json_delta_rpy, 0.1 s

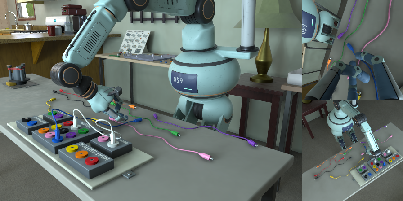R 417 24 754, -75 12 -65, 65 -9 -76, 24, tips 0 28 102, 13 8 146, -14 8 146. Base. Camera 977 730 1068, -67 -68 -28, -71 70 -1

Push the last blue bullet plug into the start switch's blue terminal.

{}
